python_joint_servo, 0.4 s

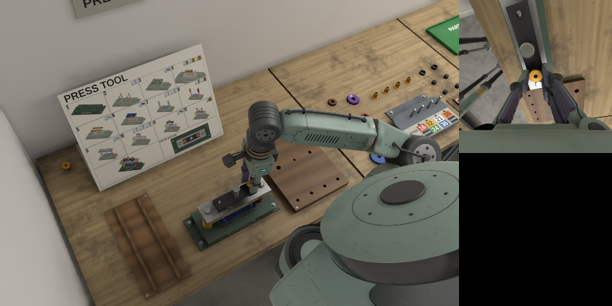R joints 92 111 -54 133 131 -99 165, 482 -69 1004, -1 1 -100, 92 -40 -1, 23. Torso joints 604. Base. Camera 135 382 1931, 40 -41 -82, -65 -76 6
arm.servo_j([1.605, 1.936, -0.939, 2.324, 2.282, -1.728, 2.884])
arm.gripper.move(0.023)
torso.move(0.604)
base.move(0.000, 0.000, 0.000)

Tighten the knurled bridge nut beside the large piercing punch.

arm.servo_j([1.607, 1.933, -0.931, 2.326, 2.277, -1.732, 2.870])
arm.gripper.move(0.038)
